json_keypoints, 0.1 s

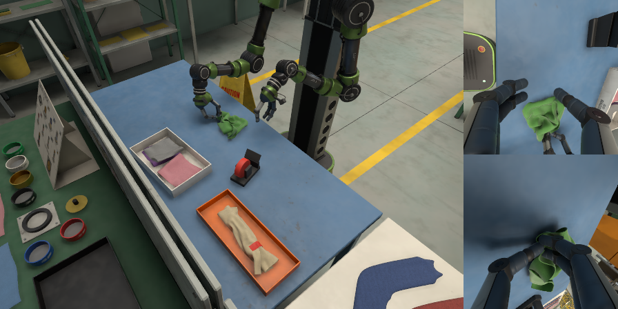R 529 -101 22, -36 39 -84, -91 4 41, 0, tips 0 -4 141, 12 6 144, -12 7 145. L 429 129 107, 30 2 -95, 95 6 30, 40, tips 0 29 145, 12 -28 147, -12 -28 146. Base. Camera 1140 888 944, -40 -57 -72, -80 60 -3
{"right": {"points": [573.0, -148.6, 123.3, 538.4, -101.7, 17.9, 520.2, -101.0, 26.1], "thumb": [0.0, -3.9, 141.2], "index": [11.5, 6.1, 144.3], "middle": [-11.5, 6.6, 144.5]}, "left": {"points": [392.3, 126.0, 220.9, 457.3, 130.8, 115.8, 400.0, 127.0, 97.4], "thumb": [0.0, 29.4, 145.3], "index": [11.5, -28.2, 147.1], "middle": [-11.5, -27.8, 146.3]}, "base": [0.0, 0.0, 0.000]}

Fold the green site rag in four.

{"right": {"points": [572.9, -148.6, 123.3, 538.3, -101.7, 17.9, 520.1, -101.0, 26.1], "thumb": [0.0, 5.7, 137.6], "index": [11.5, -2.0, 141.3], "middle": [-11.5, -2.3, 140.7]}, "left": {"points": [392.5, 126.1, 220.8, 457.7, 131.0, 115.7, 400.1, 127.2, 97.2], "thumb": [0.0, 28.5, 144.5], "index": [11.5, -27.9, 147.0], "middle": [-11.5, -28.2, 146.7]}}
